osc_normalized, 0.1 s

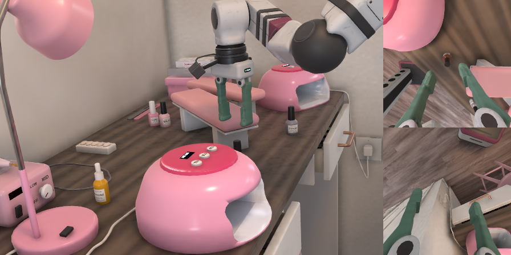R 562 -212 111, 0 0 -100, 0 100 0, 100. L 392 460 134, 0 0 -100, 94 34 0, 50. Camera -502 852 440, 90 -29 -31, -34 -94 -10

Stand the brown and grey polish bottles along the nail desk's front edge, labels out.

[0.000, 0.000, 0.000, 0.000, 0.000, 0.000, -1.00, 0.001, -0.002, -0.033, 0.000, 0.000, 0.000, 0.24]
